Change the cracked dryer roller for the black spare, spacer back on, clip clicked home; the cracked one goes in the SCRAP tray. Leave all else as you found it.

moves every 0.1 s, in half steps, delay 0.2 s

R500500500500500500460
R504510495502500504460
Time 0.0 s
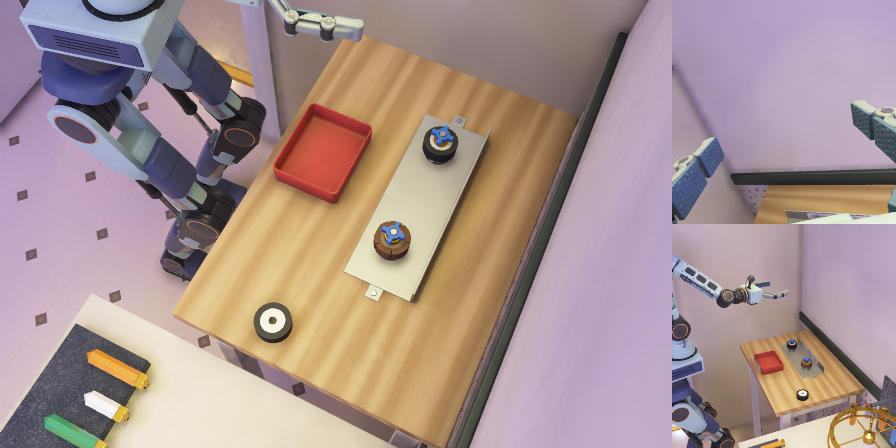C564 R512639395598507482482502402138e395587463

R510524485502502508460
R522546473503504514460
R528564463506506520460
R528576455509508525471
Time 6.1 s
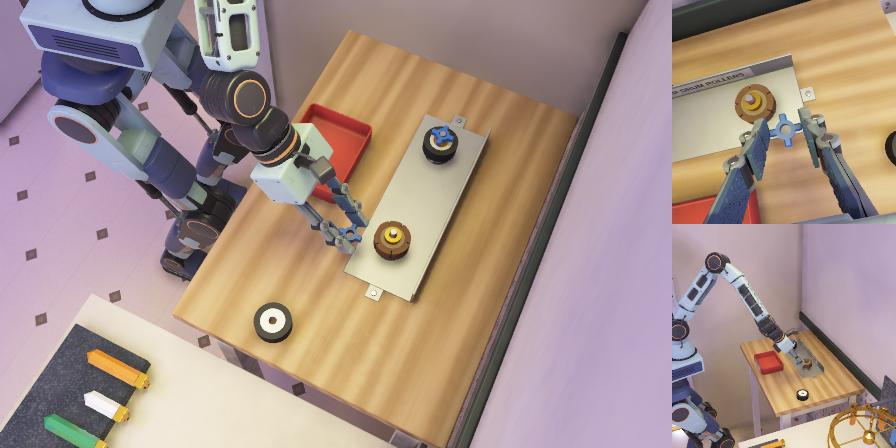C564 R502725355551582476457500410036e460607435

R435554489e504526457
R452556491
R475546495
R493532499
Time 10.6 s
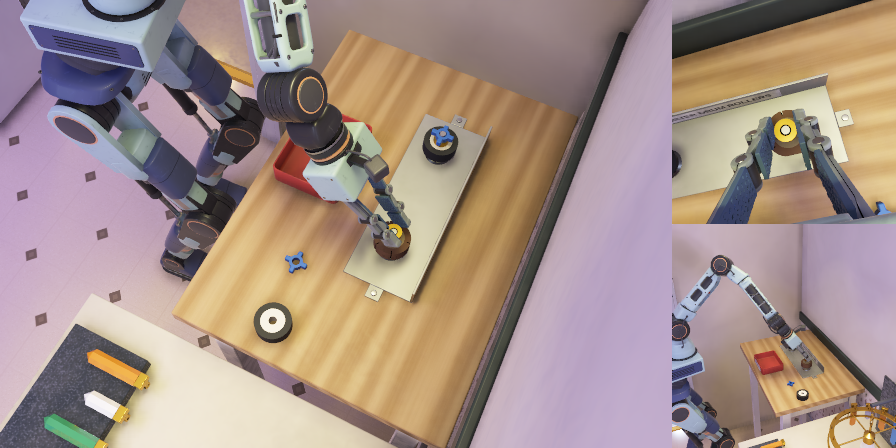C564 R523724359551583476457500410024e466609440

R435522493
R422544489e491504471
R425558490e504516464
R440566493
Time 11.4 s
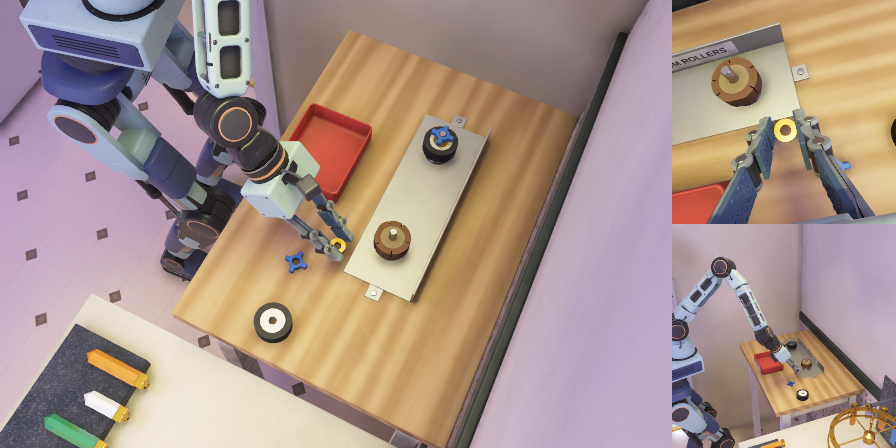C564 R501738356551582476457500410024e465613429

hold
hold
R500502500500500500540
R500502500500500500540
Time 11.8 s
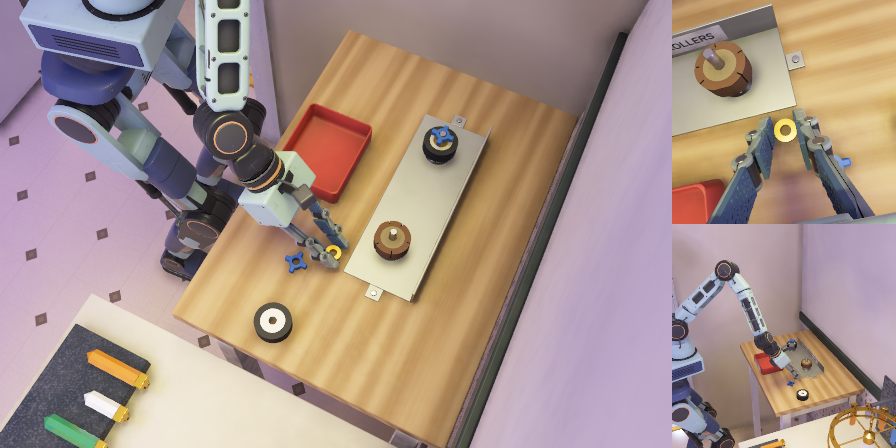C564 R501741356551582476457500410024e466615428

R501502502500500500540
R501502502500500500538
hold
hold
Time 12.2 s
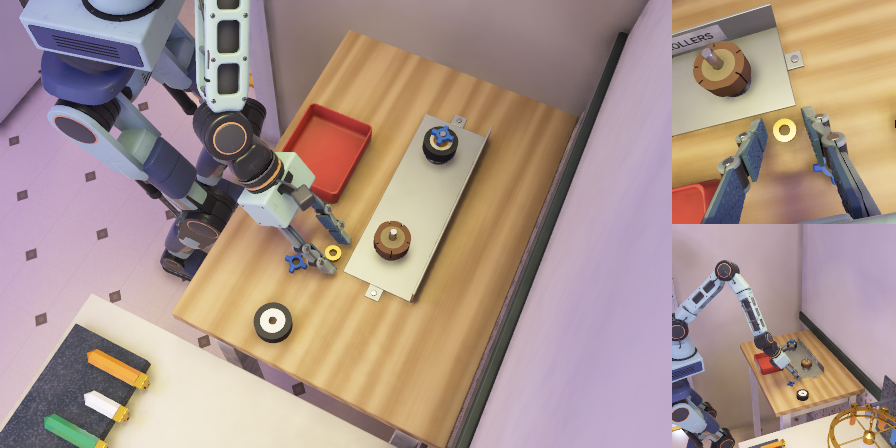C564 R500741356551582476457500410058e466615428

hold
hold
R503488501
R505468502
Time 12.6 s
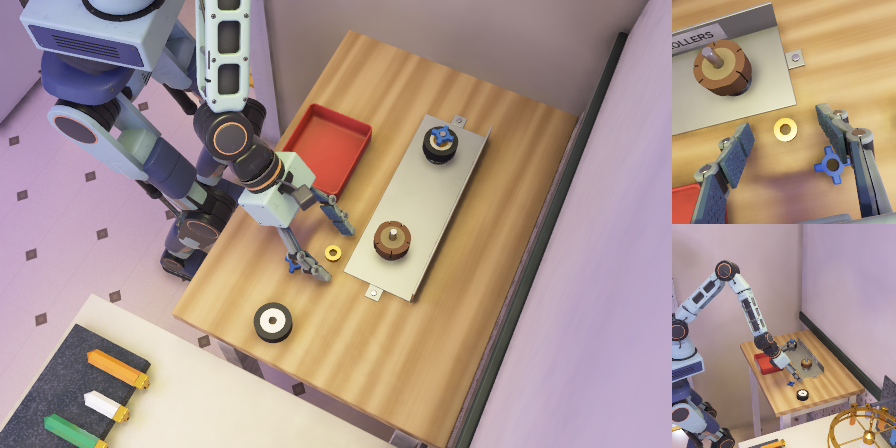C564 R500741356551582476457500410076e466615428

R522452504501500502500
R553442506
R580444510501500502500
R589456510e519498540
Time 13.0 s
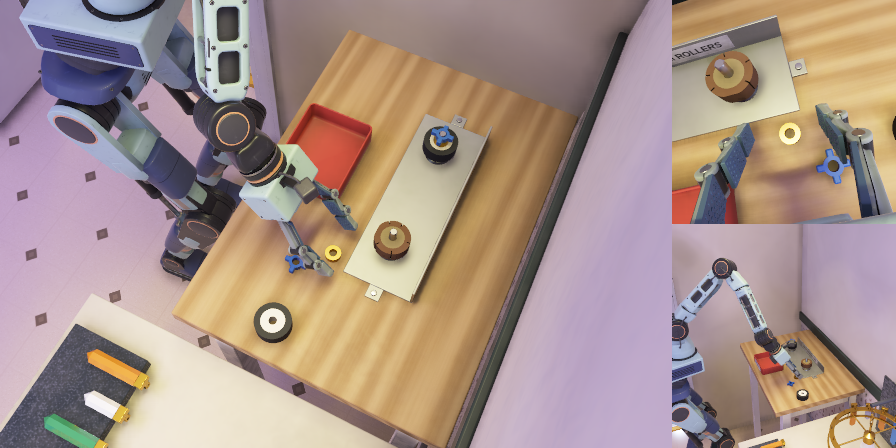C564 R504734357551583476457500410076e463610433

R576484507501500502500
R553518506
R530536505
R510538502
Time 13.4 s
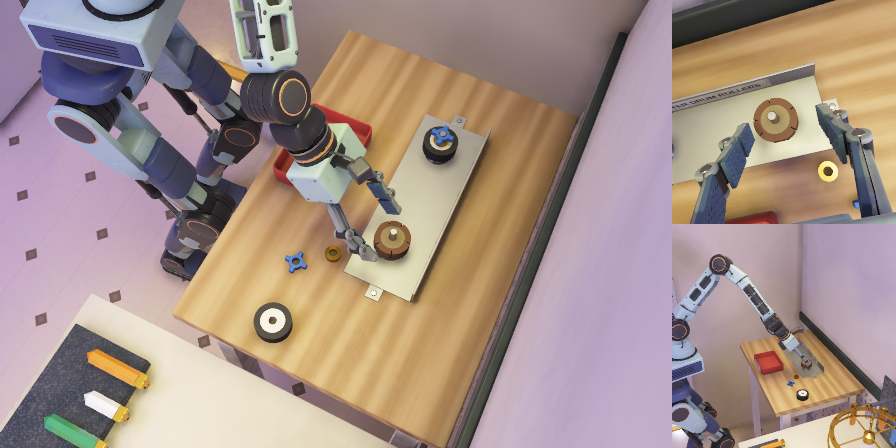C564 R520726359550584477457500410076e467610438

R502530499
hold
hold
R498498501
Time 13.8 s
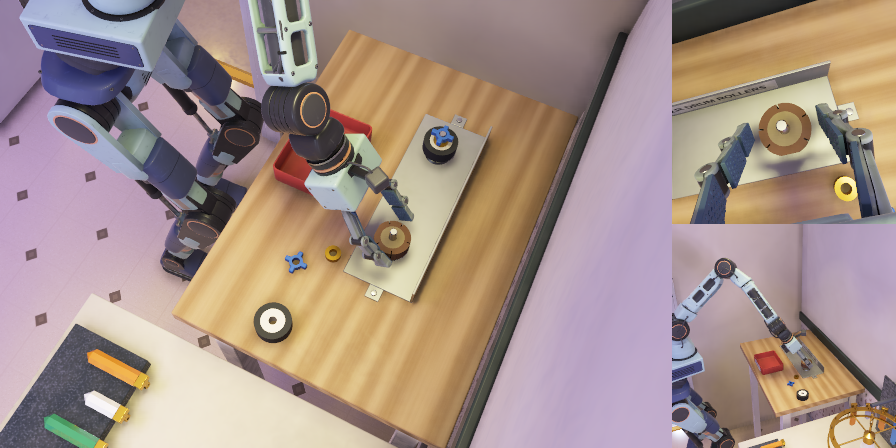C564 R524734359550584477457500410076e471615436

hold
R500500500500500500460
R500500500500500500460
R500500500500500500460
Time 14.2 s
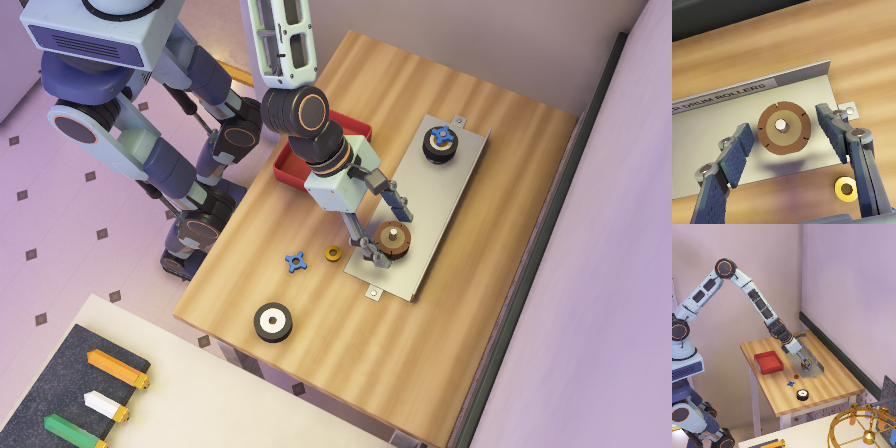C564 R523734359550584477457500410076e471615436

R500500500500500500460
R500500500500500500490
R500500500500500500490
R500500500500500500490
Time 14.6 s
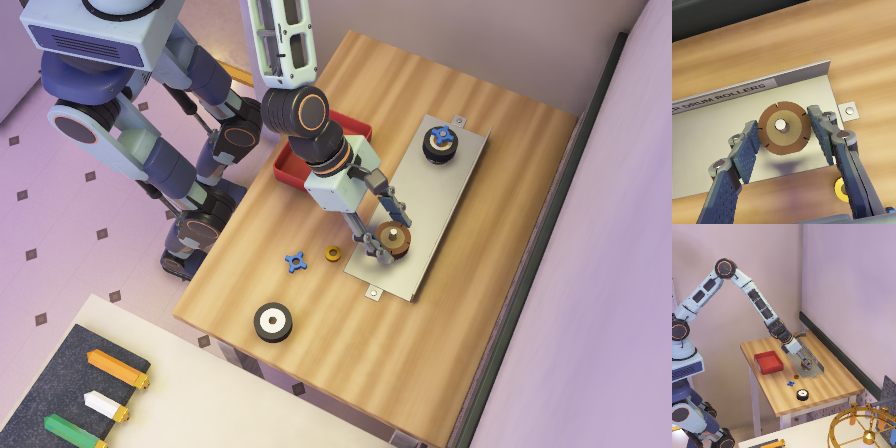C564 R523734359550584477457500410057e471615436

hold
R500490500
R500472500
R500452500
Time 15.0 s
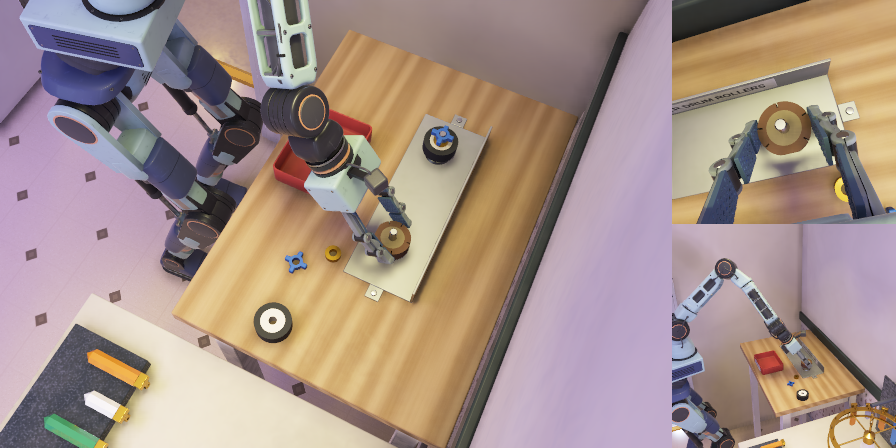C564 R523734359550584477457500410056e471615436

R500440500
R495444507
R486454521
R473470544500502500500
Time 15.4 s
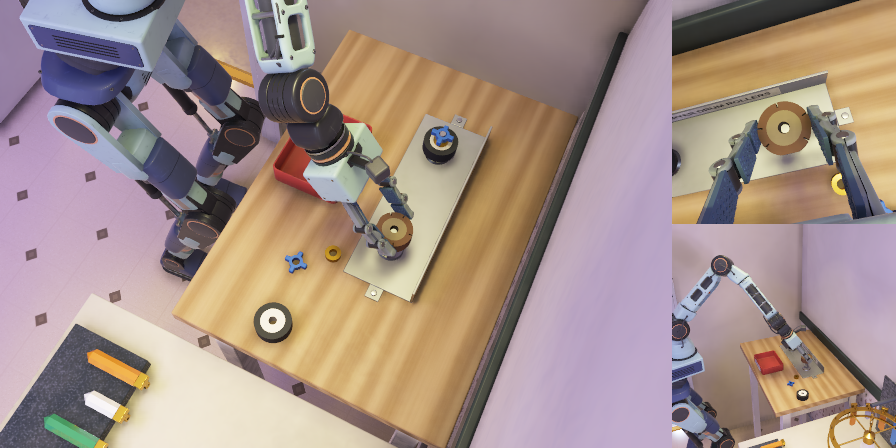C564 R523725359550584477457500410056e467610439

R459484564
R451498578
R447506584
R445510588
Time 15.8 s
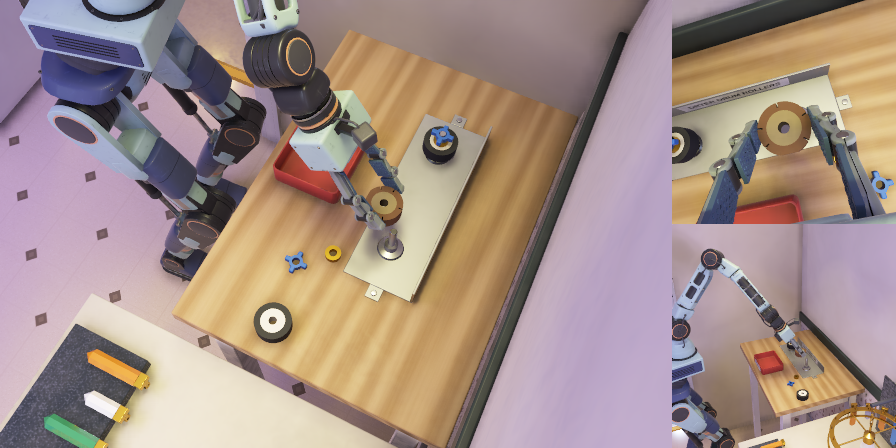C564 R517718370550583476456500410056e456599448

R446512585e444470532
R449516584e450476529
R453520577e458480522
R462526561
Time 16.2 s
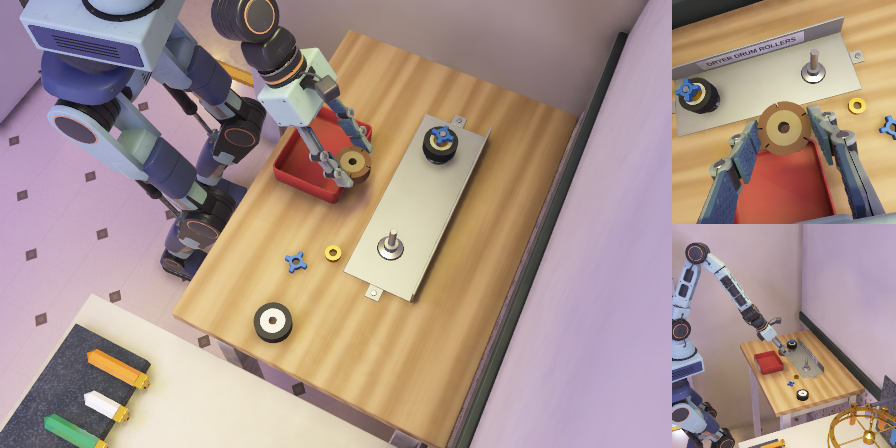C564 R506719387550583476456500410056e445594454

R479530538
R491526518
hold
hold
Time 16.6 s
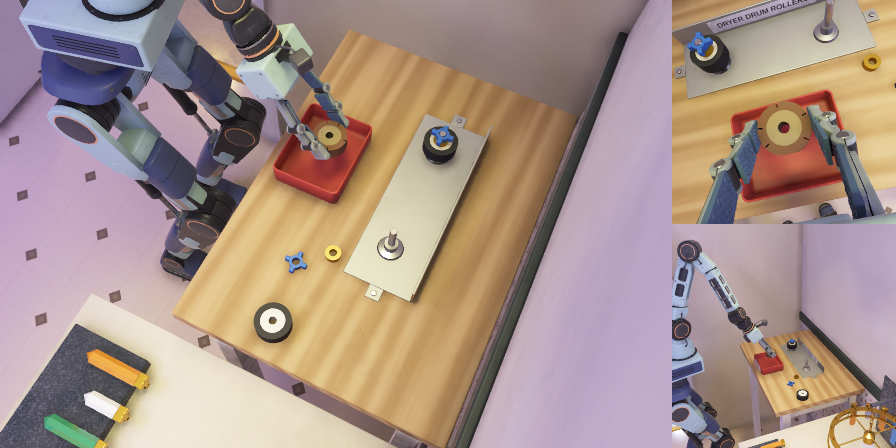C564 R498724400550583476456500410056e441591457

R500500500500502500500
hold
hold
hold
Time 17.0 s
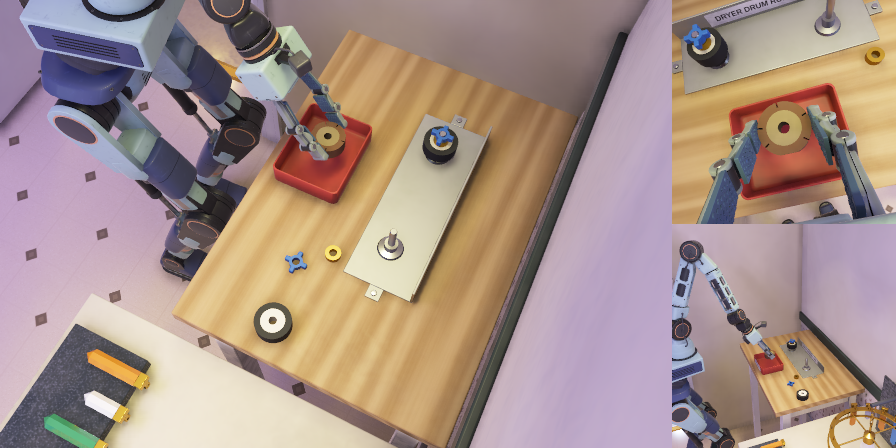C564 R498726400549584476456500410056e443592458

R500516500
R499534503
R501550502
R500552500
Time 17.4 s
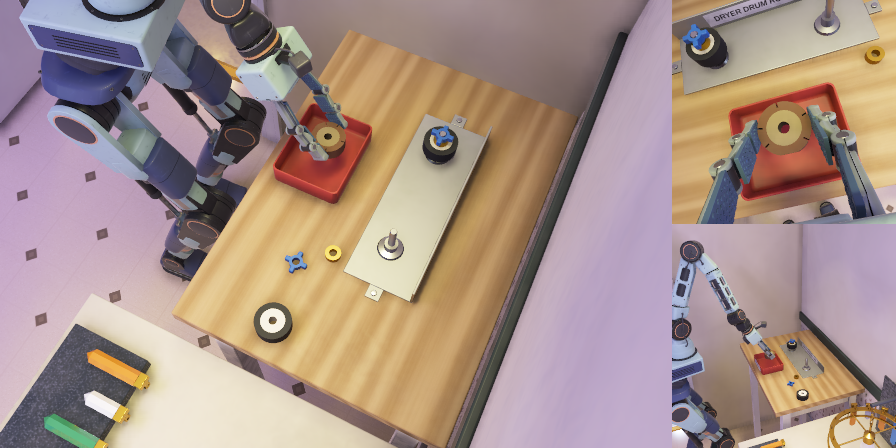C564 R498728401549584476456500410056e448594458

R499542498
R497528499
R498514501
hold
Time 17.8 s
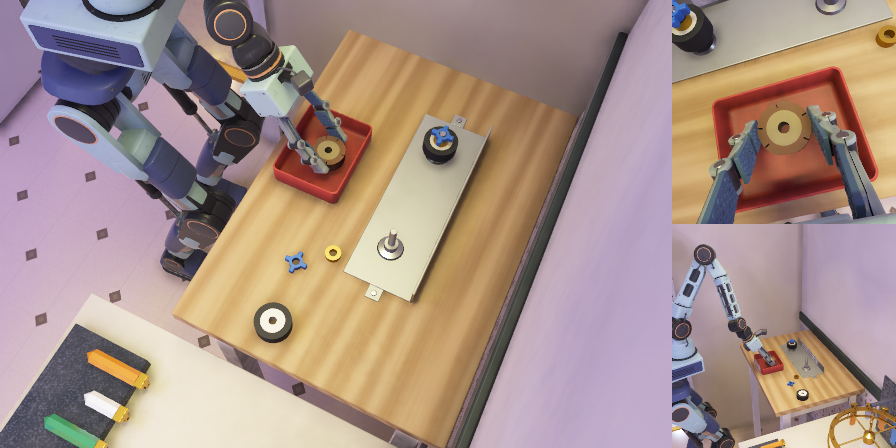C564 R498738401549584476456500410056e461602457

hold
R500502500500498500514
hold
hold
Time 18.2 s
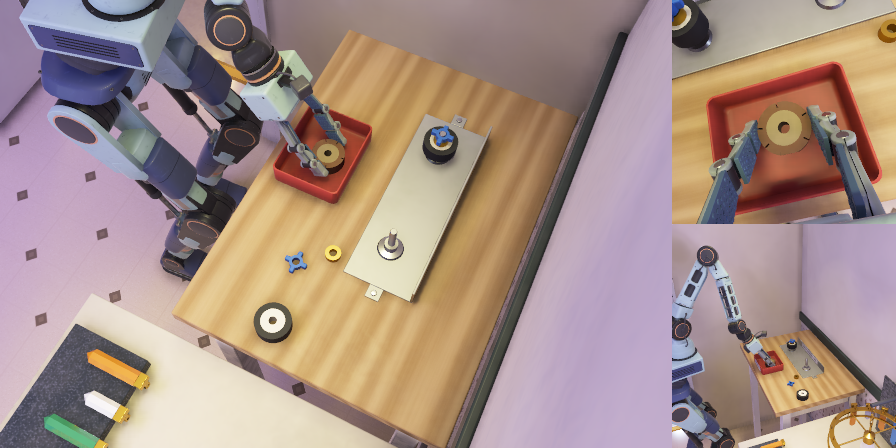C564 R497739401549584476456500410057e462602457

hold
R501490502
R500472500
R497454499
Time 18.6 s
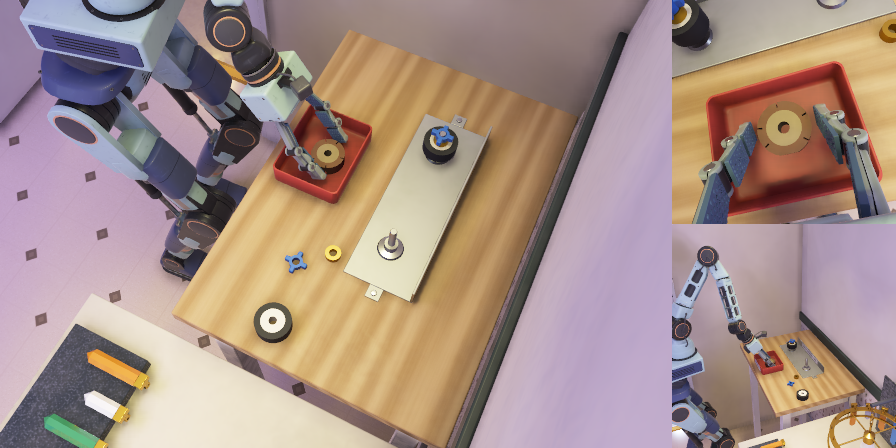C564 R498739401549584476456500410071e461602457

R497444499500502500500
R495448482500504500500
R490464456500506500500
R482480428500508500500
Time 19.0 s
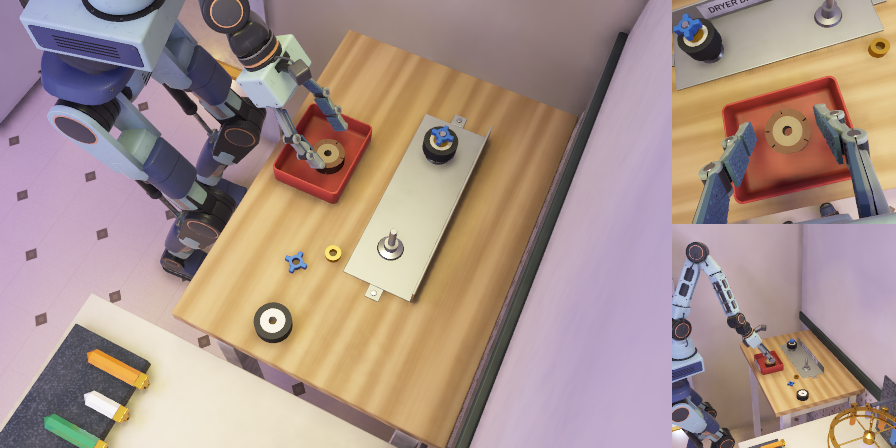C564 R497728399549584475455500411071e446593457

R478490412499510498500
R474498405499512498500
R473502401499514498500
R474504403497514499500
